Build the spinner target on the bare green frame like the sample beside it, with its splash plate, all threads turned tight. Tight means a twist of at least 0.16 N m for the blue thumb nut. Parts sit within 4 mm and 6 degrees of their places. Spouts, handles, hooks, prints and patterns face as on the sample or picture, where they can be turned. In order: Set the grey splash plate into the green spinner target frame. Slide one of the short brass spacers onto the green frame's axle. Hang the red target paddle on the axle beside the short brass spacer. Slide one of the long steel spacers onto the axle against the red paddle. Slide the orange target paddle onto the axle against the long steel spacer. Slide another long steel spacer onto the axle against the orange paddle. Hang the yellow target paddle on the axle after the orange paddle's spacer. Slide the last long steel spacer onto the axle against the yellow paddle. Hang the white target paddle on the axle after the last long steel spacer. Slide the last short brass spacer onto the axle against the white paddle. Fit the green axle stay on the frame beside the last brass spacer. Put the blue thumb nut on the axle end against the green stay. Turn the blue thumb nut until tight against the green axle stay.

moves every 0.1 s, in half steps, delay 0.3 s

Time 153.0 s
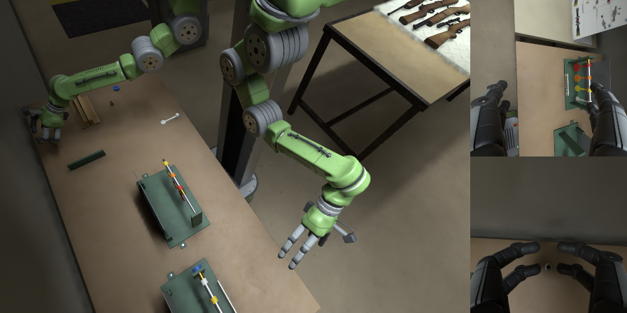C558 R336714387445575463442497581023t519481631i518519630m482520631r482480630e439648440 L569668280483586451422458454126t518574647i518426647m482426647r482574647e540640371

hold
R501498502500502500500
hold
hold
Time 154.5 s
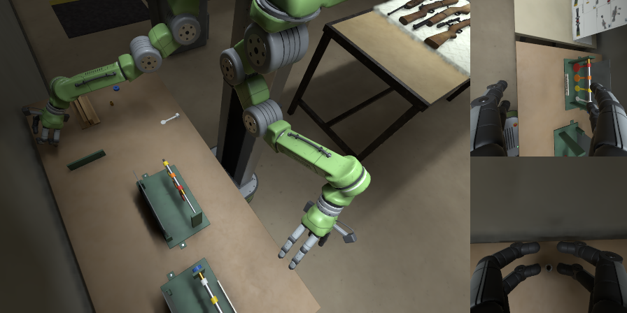C558 R336716387444575463445500583023t519481631i518519630m482520631r482480630e439648440 L569668280483586451422458454126t518574647i518426647m482426647r482574647e540640371

R503542501
R501532502
R501522502
R501514502
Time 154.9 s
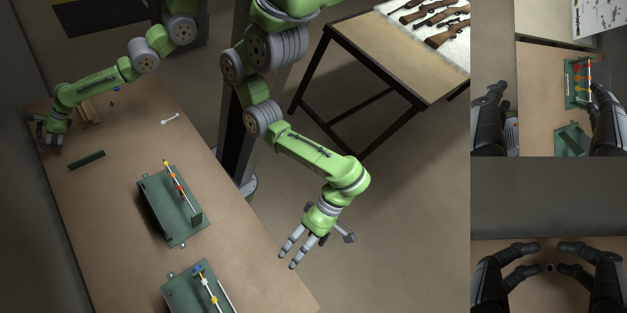C558 R336724387444575463445500583023t519481631i518519630m482520631r482480630e436649439 L569668280483586451422458454126t518574647i518426647m482426647r482574647e540640371

R501506502
hold
hold
Rt500503500i500497500m500497500r500502500
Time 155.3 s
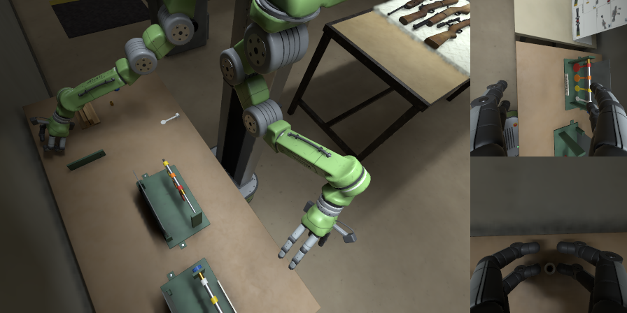C558 R336728387444575463445500583023t519481631i518519630m482520631r482480630e435649438 L569668280483586451422458454126t518574647i518426647m482426647r482574647e540640371

Rt500505500i500495500m500495500r500505500
Ri500495500m500495500
Rt500503500i500495500m500495500r500505500
Rt500503500i500495500m500495500r500505500
Ri500495500m500495500r500505500
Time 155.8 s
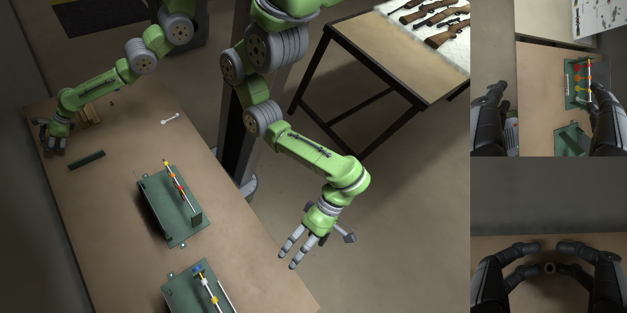C558 R336728387444575463445500583016t519484631i518516631m482516631r482483630e435649438 L569668280483586451422458454126t518574647i518426647m482426647r482574647e540640371

Rt500503500i500495500m500500499r500499500
Rt500504500i500495500m500500499r500499500
Rt500504500i500495500
Rt500504500i500496500
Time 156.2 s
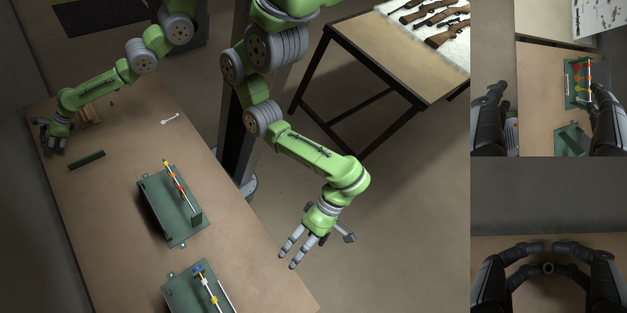C558 R336728387444575463445500583007t519488631i518511631m482513632r482486631e435649438 L569668280483586451422458454126t518574647i518426647m482426647r482574647e540640371

Rt500504500i500497500
Rt500504500
Rt500500498i500497498m500497498r500504498
R501496502t500500498i500496497m500496498
